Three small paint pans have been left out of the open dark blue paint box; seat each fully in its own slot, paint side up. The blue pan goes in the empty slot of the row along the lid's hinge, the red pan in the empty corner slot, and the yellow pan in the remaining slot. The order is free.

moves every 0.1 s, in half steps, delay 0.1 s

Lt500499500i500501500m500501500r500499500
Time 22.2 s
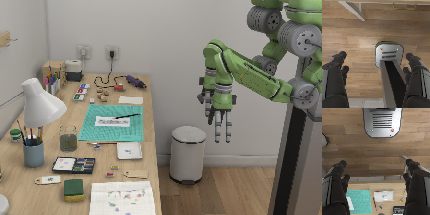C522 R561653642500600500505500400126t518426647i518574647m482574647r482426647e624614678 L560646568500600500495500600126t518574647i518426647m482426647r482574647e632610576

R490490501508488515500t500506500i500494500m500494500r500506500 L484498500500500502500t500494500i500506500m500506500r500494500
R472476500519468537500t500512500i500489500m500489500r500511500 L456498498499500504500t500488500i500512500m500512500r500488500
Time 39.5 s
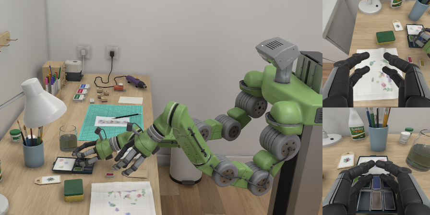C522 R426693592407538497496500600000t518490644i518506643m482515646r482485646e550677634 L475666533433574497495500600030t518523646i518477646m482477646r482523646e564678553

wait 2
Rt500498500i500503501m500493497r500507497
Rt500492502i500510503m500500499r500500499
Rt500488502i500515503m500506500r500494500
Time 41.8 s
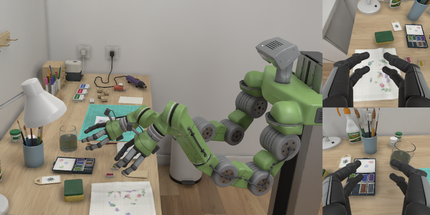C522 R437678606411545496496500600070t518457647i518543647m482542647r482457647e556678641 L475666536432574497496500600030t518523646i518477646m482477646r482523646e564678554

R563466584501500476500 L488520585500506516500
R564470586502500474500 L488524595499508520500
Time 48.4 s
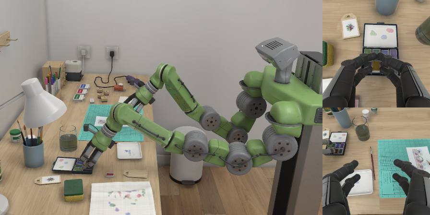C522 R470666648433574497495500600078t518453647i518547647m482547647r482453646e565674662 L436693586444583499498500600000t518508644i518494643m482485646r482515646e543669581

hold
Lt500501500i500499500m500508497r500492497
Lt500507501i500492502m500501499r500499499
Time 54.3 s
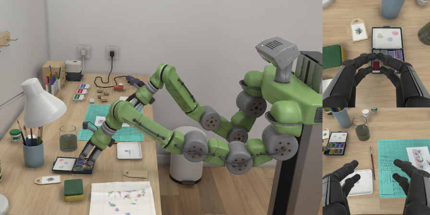C522 R470666648433574497495500600078t518453647i518547647m482547647r482453646e565674662 L436688580444583500500500600000t518509644i518495643m482485646r482516647e542668578

hold
hold
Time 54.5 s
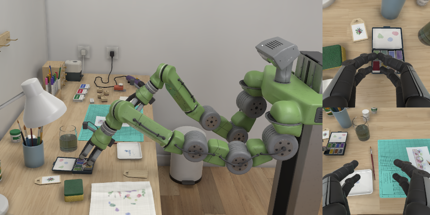C522 R470666648433574497495500600078t518453647i518547647m482547647r482453646e565674662 L436688580444583500500500600000t518509644i518495643m482485646r482516647e542668577

hold
L502504500
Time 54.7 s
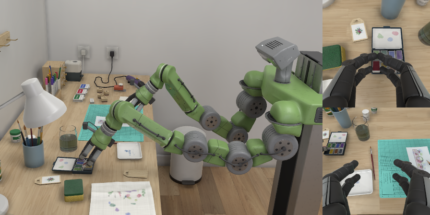C522 R470666648433574497495500600078t518453647i518547647m482547647r482453646e565674662 L436688580444583500500500600000t518509644i518495643m482485646r482516647e542668578

L500512500500500498500
L500518500
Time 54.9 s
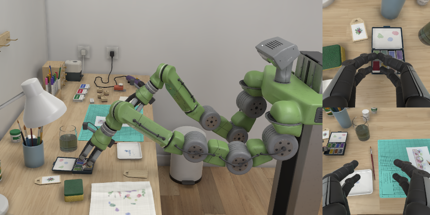C522 R470666648433574497495500600078t518453647i518547647m482547647r482453646e565674662 L436689580444583500500500600000t518509644i518495643m482485646r482516647e542668578

L500516500
L502512500
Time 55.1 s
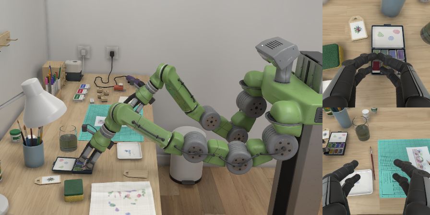C522 R470666648433574497495500600078t518453647i518547647m482547647r482453646e565674662 L436691580445583500500500600000t518509644i518495643m482485646r482516647e542668578

L502508500500502500500
hold
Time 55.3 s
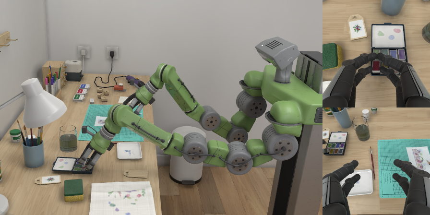C522 R470666648433574497495500600078t518453647i518547647m482547647r482453646e565674662 L436693580445583500500500600000t518509644i518495643m482485646r482516647e542669577

L502500500500500500500
hold
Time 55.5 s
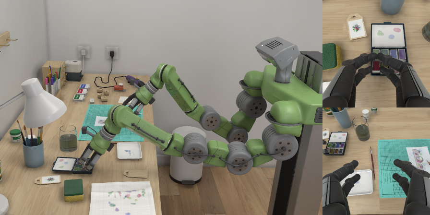C522 R470666648433574497495500600078t518453647i518547647m482547647r482453646e565674662 L436693580445583500501500600000t518509644i518495643m482485646r482516647e542670577

hold
Lt500500499i500500499m500509497r500490496
Lt500506501i500493502m500502499r500497498
Lt500512502i500485503m500494500r500504500
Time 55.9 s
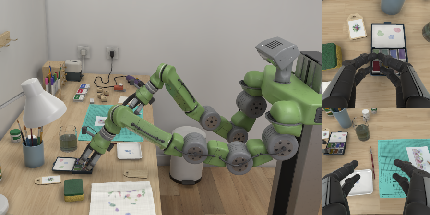C522 R470666648433574497495500600078t518453647i518547647m482547647r482453646e565674662 L436693580445583500501500600000t518509644i518495643m482485646r482516647e542670577

Lt500513502i500484503m500492500r500507500
Lm500492500r500507500
